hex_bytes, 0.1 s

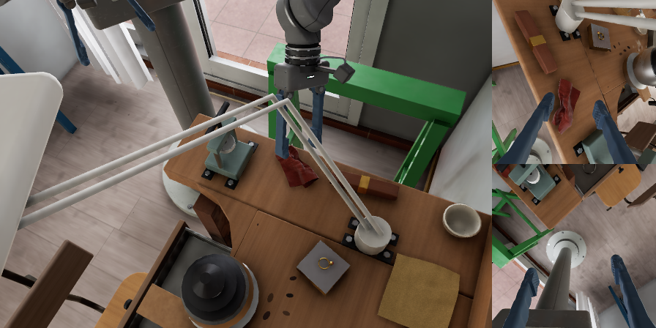R -304 490 553, 0 100 0, -84 0 -54, 124. L 31 657 398, -7 81 -58, -80 -40 -45, 68. Camera 731, -10 87 48, 99 11 0

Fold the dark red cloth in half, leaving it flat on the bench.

8008008008008008000007F183382A87D80089168D
